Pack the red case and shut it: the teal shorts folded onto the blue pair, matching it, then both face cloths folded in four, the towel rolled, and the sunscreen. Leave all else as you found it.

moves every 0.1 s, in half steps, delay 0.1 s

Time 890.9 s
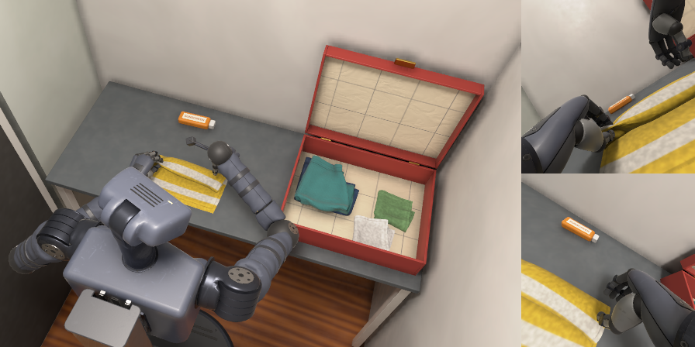C556 R489849487483598488534517592038t515521624i521573625m504573625r487574622l472576609e539823412 L436858494535572559475569432003t512460623i517441626m502443626r487449622l473449609e351845397

R503538512480498506500
R503542508486498504500
R502540503
R500534500e503508493
R500524500
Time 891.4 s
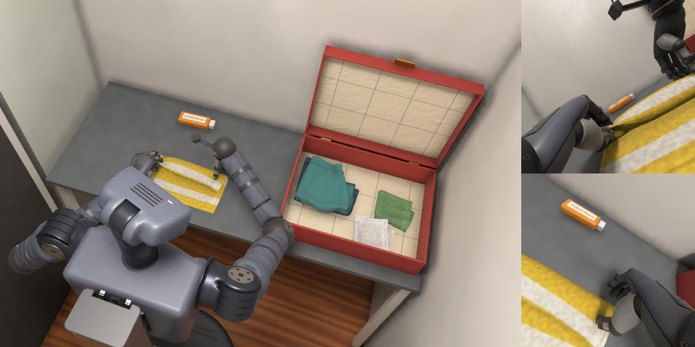C556 R489859488479595477532529590042t515518624i521575625m504575625r487576622l472578609e537824412 L436858495535572559475569432003t512460623i517441626m502443626r487449622l473449609e351845397

R501514502
hold
hold
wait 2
R499502498
R499504498
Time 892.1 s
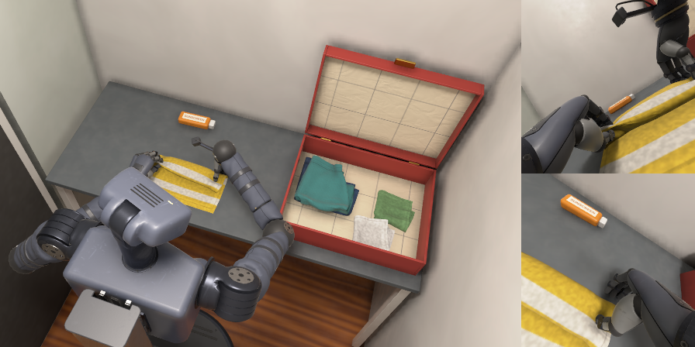C556 R489861488479595477533529590043t515518624i521575625m504575625r487576622l472578609e537825412 L436858494535572559475569432003t512460623i517441626m502443626r487449622l473449609e351845397

R502506499
hold
R500504500
hold
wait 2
L499500498t506473487i503520492m502510495r500501500l499498500
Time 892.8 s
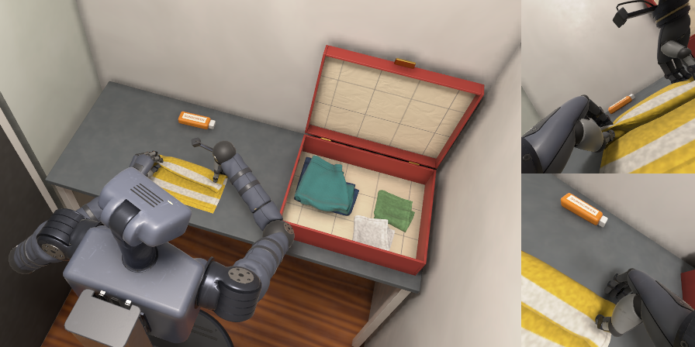C556 R489862488479595477533529590043t516518624i521575625m504575625r487576622l472578609e537825412 L436858494535572559475569432003t512460623i517441626m502443626r487449622l473449609e351845397

Rt499501500 L498498497502498499500t504487495i503510496m502503497r500494500l499493501
L498496497t503505500i503497499m501494499r500488500l499486501
L499496496t501513501i501492499m501491499r500485499l500485500
Rt499501500 L499496496t501514501i501492499m500491499r501489499
L499498496t501511501i501493500m500495500l501493499
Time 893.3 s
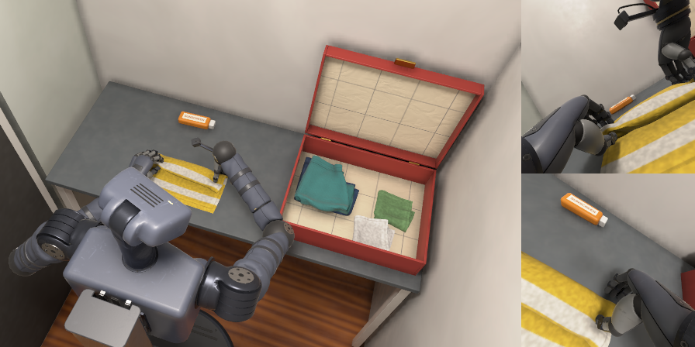C556 R489862488479595477533529590043t515518624i521575625m504575625r487576622l472578609e537825412 L436858493535572560476569432022t515471624i521434625m504434625r487434622l472433609e351846396

R500502500t499501500 L499498498503498501500t500504500i500498500m500499500
Lt500499500r500499500
L502500499500500500500
hold
L500500500
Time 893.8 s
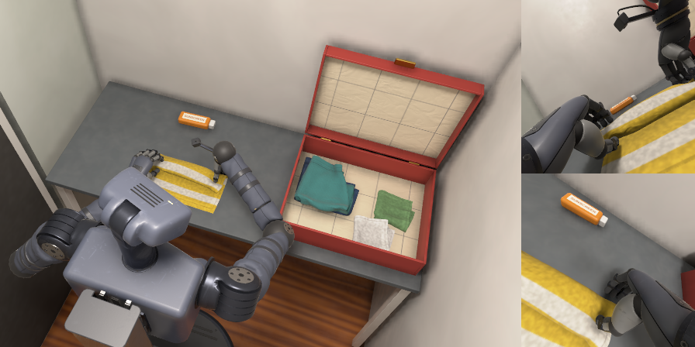C556 R489862488479595477533529590043t514518624i521575625m504575625r487576622l472578609e537825412 L436857493535571561476570432026t515474624i521432625m504433625r488432621l473430609e352846395

Rt500502500 L497498495t500503500i500498500m500498500r500497500l500498500
L496492486496500501500
L496486483489500502500t500502500m500498500r500498500
L497480488484502505500
L498474497478502507500
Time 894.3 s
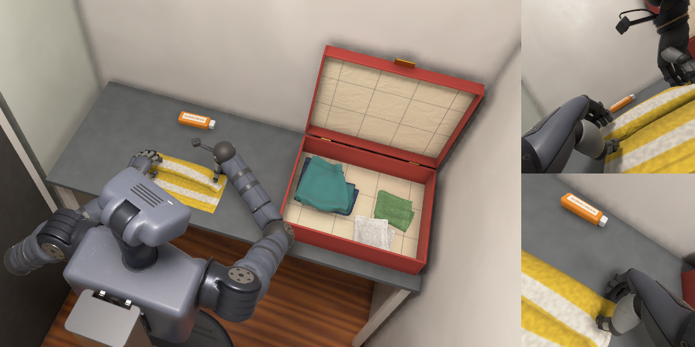C556 R489862488479595477533529590042t515518624i521575625m504575625r487576622l472578609e537825412 L435855490534576556474565428031t515476625i521430625m504430625r488429621l473428609e347842398

L501470504473500510500
L504470509469500511500
L505474511469500511500
L504482514469500511500
L505490516469500511500
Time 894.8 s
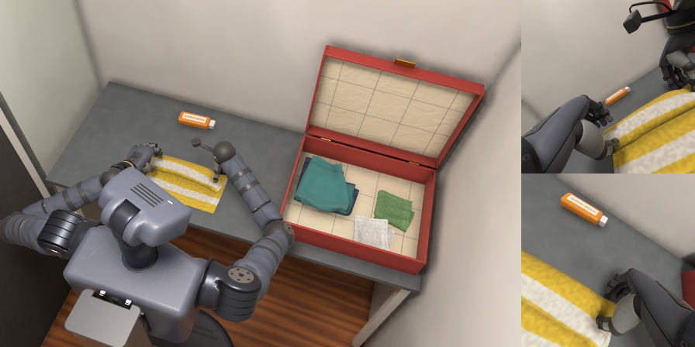C556 R489862488479595477533529590042t515518624i521575625m504575625r487576622l472578609e537825412 L435848491525591533469540414031t515476625i521430625m504430625r488429621l473428609e344831419

Rt501501500 L506494520469500511500
L509496525469500511500
L511498528470500513500
L514498532470500513500
L516500535469500511500
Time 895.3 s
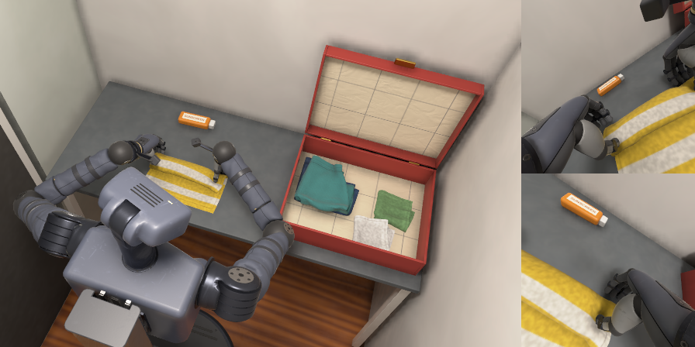C556 R489862488479595477533529590043t515518624i521575625m504575625r487576622l472578609e537825412 L437848497515599505467510406031t515476625i521430625m504430625r488429621l473428609e354828435

L518500541469500511500
L515500538473500510500e550480551
L513498530480500506500
L508498519488500503500
L503500508
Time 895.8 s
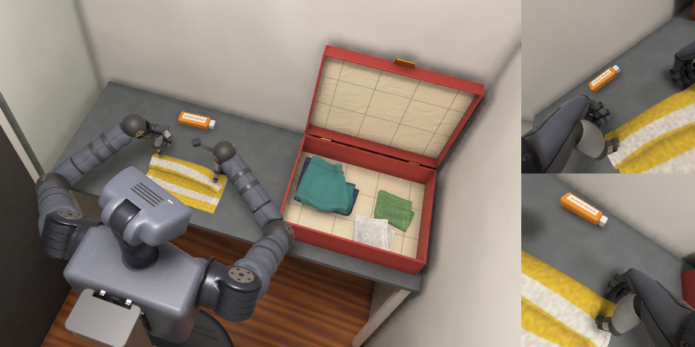C556 R490862488479595477533529590043t515518624i521575625m504575625r487576622l472578609e537825412 L440847505507598482467486407031t515476625i521430625m504430625r488429621l473428609e366824447

hold
hold
L501510504495500503500t500503500i500497500m500497500r500497500l500497500
L501520509489500505500t500506500i500494500m500494500r500495500l500494500
L502530511483500507500m500495500
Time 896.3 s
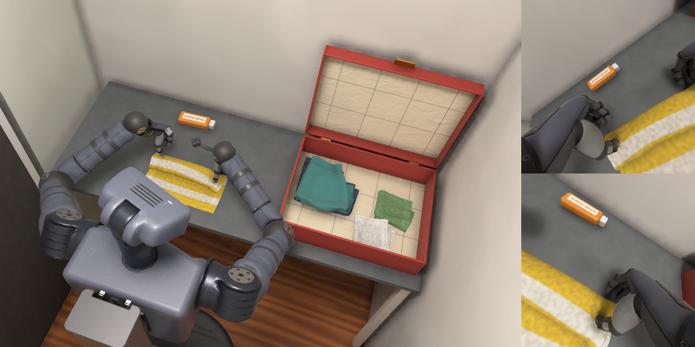C556 R489862488479595477533529590043t515518624i521575625m504575625r487576622l472578609e537825412 L441850505505597478467481408036t515479625i521428625m504427625r488427621l472425609e368824448

L501536509481500508500t500503500
L501540504487500506500r500499500
L499540503
Rt500502499 L498532501
L500524500
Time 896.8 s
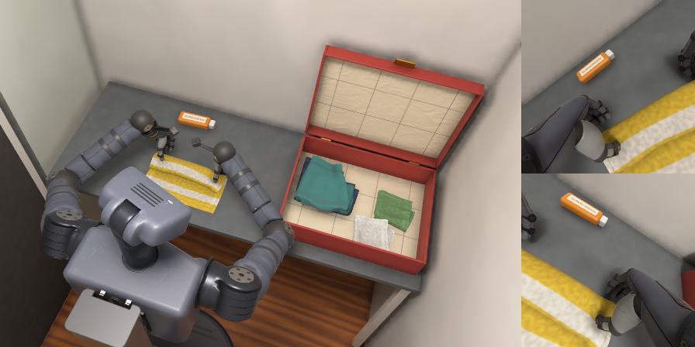C556 R489862488479595477533529590043t515518624i521575625m504575625r487576622l472578609e537825412 L440859506502595469468471410042t515481624i521424625m504425625r488424621l472422609e372825448

L500514500
Rt500502500
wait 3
L500504500
L500506500
Rt500501501
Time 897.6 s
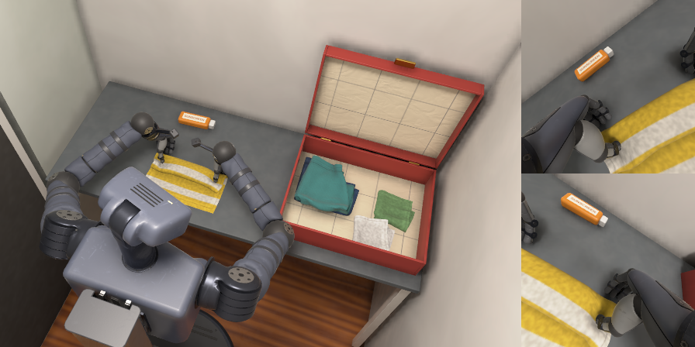C556 R489862488479595477533529590042t515518624i521575625m504575625r487576622l472578609e537825412 L441861506502595469468471410042t515482625i521424625m504425625r488424621l472422609e372826448

L500506500
Lt499500500
L501504497
hold
hold
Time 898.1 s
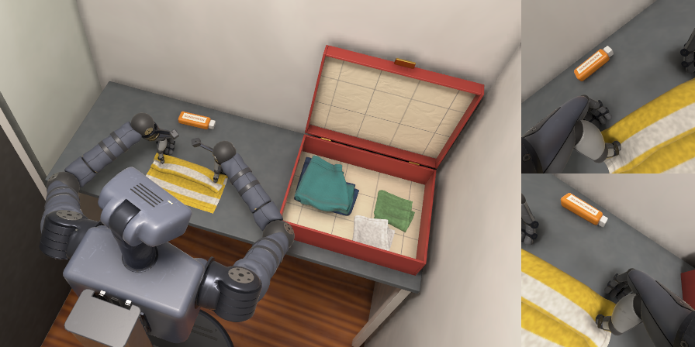C556 R489862488479595477533529590042t515518625i521575625m504575625r487576622l472578609e537825412 L441861506502595469468471410042t515482624i521424625m504425625r488424621l472422609e372826448

L500504500m500499500
hold
R499502498t500507499i500492500m500492500r500494500l500494500 L499504498t500495500i500508500m500504500r500505500l500506500
R498504494i500490500m500490500 L497506495497500499500i500510500m500509500
R497506492i500494500m500496500r500494500l500494500 L497506492496502501500t500495500i500504500m500504500r500505500l500506500
R498504494497500502500t500505500i500496500m500496500r500494500l500495500 L498506494494502502500t500495500i500504500m500505500r500505500l500505500
R499504496495500503500 L499506496494500502500t499496500m500503500r500505500
